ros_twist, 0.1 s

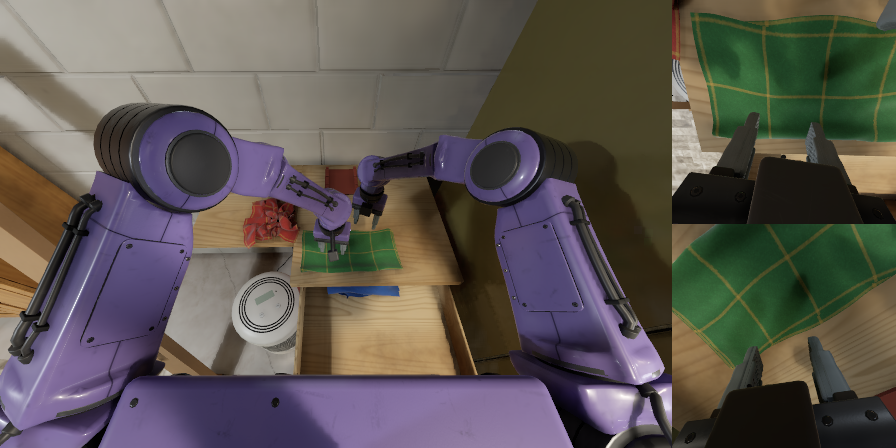R 567 -99 923, -6 2 -100, 36 93 0, 52. L 467 9 923, 5 -1 -100, -14 -99 0, 53. Base. Head 0 54. Camera 123 0 1529, 58 0 -81, 0 -100 0

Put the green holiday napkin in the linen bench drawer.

right_twist: {linear: {x: -0.004, y: 0.015, z: -0.002}, angular: {x: 0.02, y: 0.01, z: 0.09}}
right_gripper: {position: 0.052}
left_twist: {linear: {x: -0.008, y: -0.018, z: -0.005}, angular: {x: 0.00, y: 0.00, z: 0.05}}
left_gripper: {position: 0.053}
cmd_vel: {linear: {x: 0.000, y: 0.000}, angular: {z: 0.00}}
head: {pan: 0.00, tilt: 0.00}
